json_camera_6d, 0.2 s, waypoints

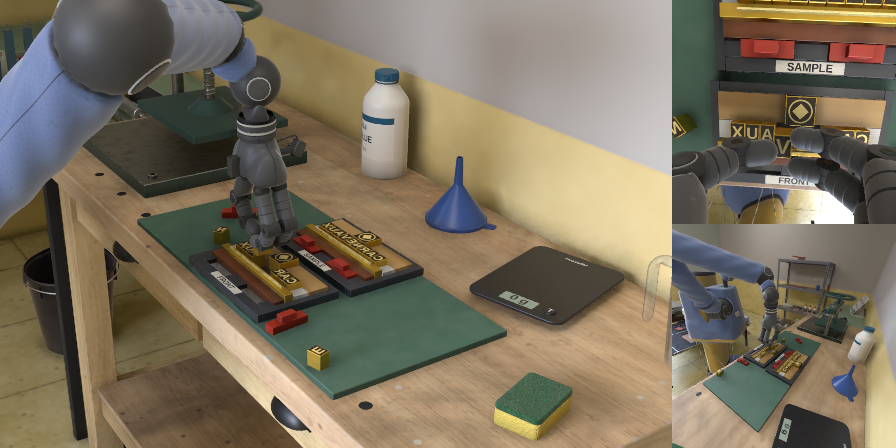R -120 25 1560, 0 89 45, 54 38 -75, 10, tips 0 -18 159, 15 15 160, -15 15 160. Base. Camera 1626, 1 -91 -42
{"arm": {"position": [-0.120, 0.025, 1.560], "rotation": [0.842, -0.243, 0.481, 0.539, 0.382, -0.751], "gripper": 0.010, "thumb": [0.000, -0.018, 0.159], "index": [0.015, 0.015, 0.160], "middle": [-0.015, 0.015, 0.160]}, "base": [0.000, 0.000, 0.000]}

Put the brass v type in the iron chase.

{"arm": {"position": [-0.123, 0.032, 1.562], "rotation": [0.843, -0.242, 0.481, 0.539, 0.383, -0.751], "gripper": 0.000, "thumb": [0.000, -0.006, 0.152], "index": [0.015, 0.005, 0.155], "middle": [-0.015, 0.005, 0.155]}, "base": [0.000, 0.000, 0.000]}
